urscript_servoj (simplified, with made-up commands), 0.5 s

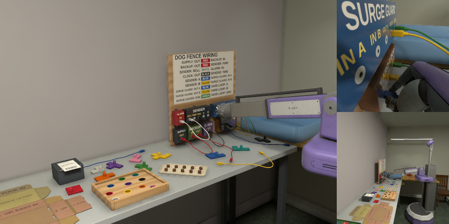R joints 21 78 248 -47 -54 124, 800 -396 61, 56 -19 -80, -37 -93 -4, 0, tips 15 41 121, 16 63 122, 7 33 70, -8 29 64, -17 31 57. Torso joints 686. Base. Camera -172 1315 626, 63 -75 -22, -77 -64 -3
servoj([0.3580, 1.3646, 0.248, -0.8136, -0.9409, 2.1725])
rq_move(255)
set_thumb([0.015, 0.041, 0.121])
set_index([0.016, 0.063, 0.122])
set_middle([0.007, 0.033, 0.070])
set_ring([-0.008, 0.029, 0.064])
set_little([-0.017, 0.031, 0.057])
set_torso([0.686])
set_base([0.000, 0.000, 0.0000])

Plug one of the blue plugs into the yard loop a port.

servoj([0.3454, 1.3653, 0.261, -0.8259, -0.9569, 2.2043])
rq_move(254)
set_thumb([0.019, 0.069, 0.106])
set_index([0.022, 0.030, 0.109])
set_ring([-0.008, 0.029, 0.063])
set_little([-0.016, 0.031, 0.058])
set_base([0.000, 0.000, 0.0006])
